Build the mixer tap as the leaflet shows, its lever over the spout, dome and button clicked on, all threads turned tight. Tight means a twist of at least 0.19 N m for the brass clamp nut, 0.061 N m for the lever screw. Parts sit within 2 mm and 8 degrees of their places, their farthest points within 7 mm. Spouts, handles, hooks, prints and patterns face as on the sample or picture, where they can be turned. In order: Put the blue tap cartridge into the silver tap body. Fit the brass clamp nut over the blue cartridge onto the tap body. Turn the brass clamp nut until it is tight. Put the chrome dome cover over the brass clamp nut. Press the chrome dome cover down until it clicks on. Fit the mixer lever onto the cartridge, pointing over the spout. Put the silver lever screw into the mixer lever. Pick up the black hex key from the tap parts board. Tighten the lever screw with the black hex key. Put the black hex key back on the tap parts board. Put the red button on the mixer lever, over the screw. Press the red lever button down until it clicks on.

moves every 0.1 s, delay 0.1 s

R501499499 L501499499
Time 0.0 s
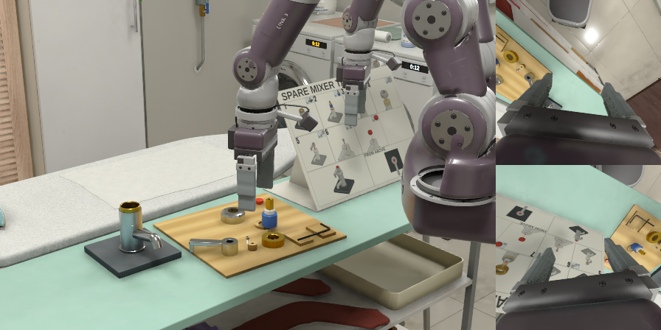C521 R561638693500600500469500405094e583526656 L502634560500600500470500405094e540521542

R501496499 L501497499
R501490499e500491500 L501491499e500491500
R501482499e499483500 L501483498e499483500
R500476499e500478499 L501476498e500478500
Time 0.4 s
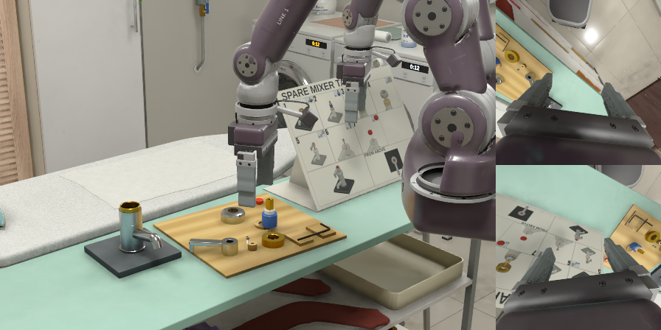C521 R562634693500600500469500405094e583522655 L502630560500600500470500405094e541517542

R500474498e501477498 L501474499e502478499
R501476498e500478499 L500476499e501479499
R501479499e500480500 L501479499e499480500
R501480499e500481501 L501480499e499480500
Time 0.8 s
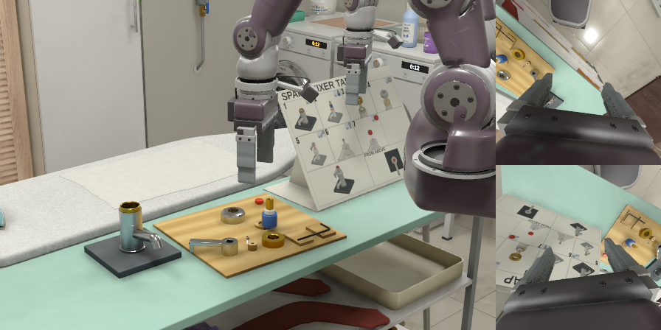C521 R562625693500600500469500405094e583515655 L502621560500600500470500405094e541510542

R501480499e500480501 L501480499e499480500
R501484499e498482503 L501485498e497482501
R501491498e498489503 L501492498e496490502
hold
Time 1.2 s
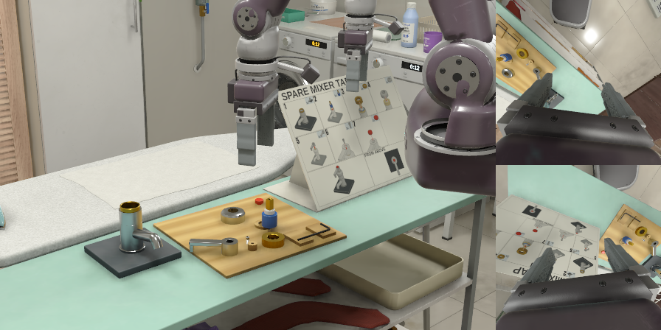C521 R562618693500600500469500405094e582505656 L502614560500600500470500405094e540501542

hold
hold
R501498499
hold
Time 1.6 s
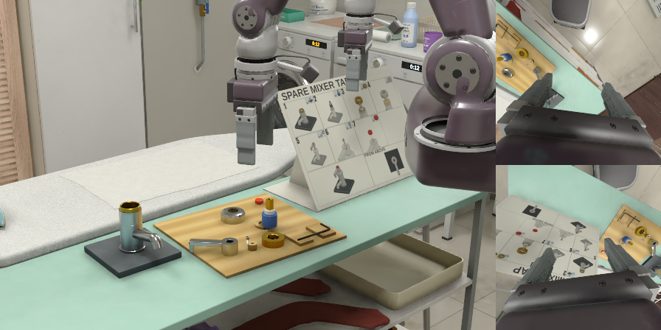C521 R561618693500600500469500405094e582505656 L502614560500600500470500405094e540501542

B501500495
B503499484
B505499471
B506498459
